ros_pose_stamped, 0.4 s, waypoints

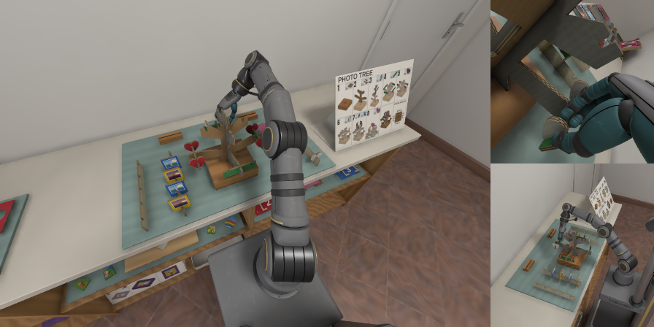R 554 -29 148, 7 8 -99, -7 99 7, 17, tips 12 25 105, 18 54 105, 3 54 105. Base. Head -23 51. Camera 10 128 577, 58 -25 -78, -39 -92 0
pose: {position: {x: 0.5539, y: -0.0287, z: 0.1478}, orientation: {x: -0.034, y: 0.998, z: 0.037, w: 0.038}}
gripper: {position: 0.0170}
thumb: {thumb_x: 0.0125, thumb_y: 0.0246, thumb_z: 0.1049}
index: {index_x: 0.0181, index_y: 0.0540, index_z: 0.1055}
middle: {middle_x: 0.0032, middle_y: 0.0544, middle_z: 0.1054}
base: {forward: 0.0000, left: 0.0000, turn_left: 0.000}
head: {pan: -0.405, tilt: 0.888}

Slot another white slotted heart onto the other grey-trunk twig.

pose: {position: {x: 0.5490, y: -0.0354, z: 0.1879}, orientation: {x: -0.012, y: 0.999, z: 0.032, w: 0.037}}
thumb: {thumb_x: 0.0125, thumb_y: 0.0247, thumb_z: 0.1049}
middle: {middle_x: 0.0032, middle_y: 0.0545, middle_z: 0.1054}
head: {pan: -0.403, tilt: 0.887}
